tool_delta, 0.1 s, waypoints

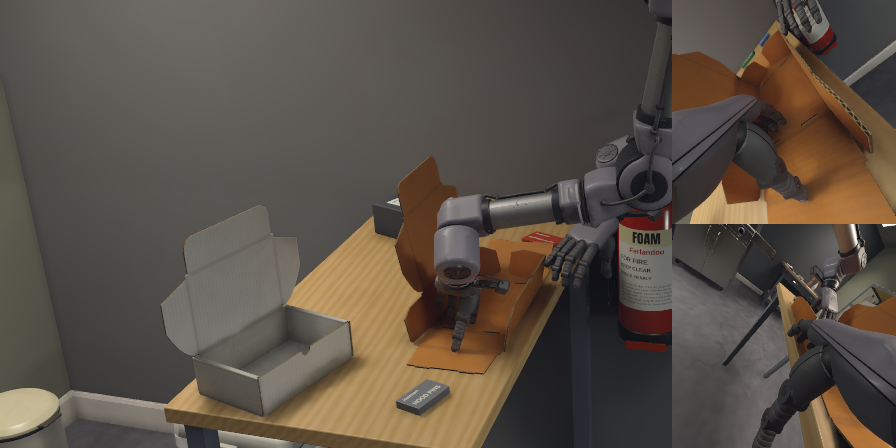R 411 812 1781, -23 96 -15, -64 -26 -72, 96, tips 15 -31 111, 28 123 112, 5 124 113, -18 124 110, -43 118 90. L 142 799 1601, -18 98 8, -29 2 -96, 92, tips 13 7 124, 25 -101 125, 5 -98 125, -16 -100 122, -38 -96 106. Base. Camera 1665, -4 34 94, 99 11 0

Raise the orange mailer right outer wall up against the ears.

R492501500500500500500t500499499i500501500m500501499r500501500l500500501 L508499513499500500496t502497501i500502501m500501500r500500500l500499499 B500500500
